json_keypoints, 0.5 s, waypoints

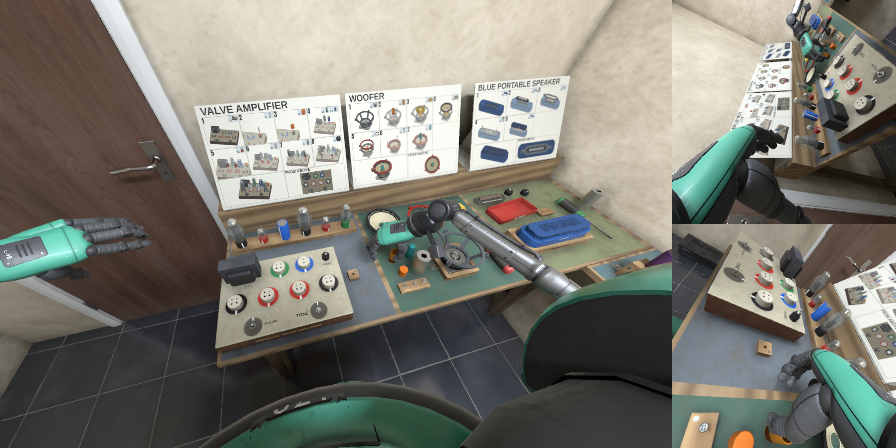R 418 -257 54, 1 -3 -100, 43 90 -2, 43, tips 15 18 124, 24 76 125, 6 76 125, -10 40 66, -22 39 60. L 432 332 240, 52 -7 -85, -28 93 -24, 96, tips 15 12 123, 21 -106 124, 4 -106 125, -13 -107 122, -28 -104 102. Base. Head -14 46. Camera 89 -20 603, 66 -17 -73, -25 -97 1
{"right": {"points": [417.0, -254.2, 173.6, 404.9, -285.8, 54.2, 431.8, -228.6, 53.1], "thumb": [15.2, 18.0, 124.1], "index": [23.7, 76.0, 125.2], "middle": [6.2, 76.2, 125.0], "ring": [-10.1, 40.2, 66.2], "little": [-21.6, 39.5, 60.0]}, "left": {"points": [369.5, 340.5, 342.2, 416.3, 386.3, 226.1, 448.4, 278.5, 254.5], "thumb": [15.1, 12.0, 123.1], "index": [21.1, -105.7, 124.2], "middle": [4.0, -106.2, 125.3], "ring": [-12.5, -106.9, 121.5], "little": [-28.1, -104.4, 102.2]}, "base": [0.0, 0.0, 0.000], "head": [-0.249, 0.800]}

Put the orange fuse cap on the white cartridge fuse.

{"right": {"points": [394.7, -243.2, 202.1, 388.6, -297.3, 90.6, 424.0, -245.9, 81.6], "thumb": [15.9, 17.7, 124.3], "index": [23.7, 75.2, 125.4], "middle": [6.1, 76.3, 124.9], "ring": [-10.0, 40.9, 65.8], "little": [-21.3, 39.5, 60.1]}, "left": {"points": [369.3, 340.8, 342.2, 416.2, 386.6, 226.1, 448.3, 278.8, 254.5]}, "head": [-0.250, 0.798]}
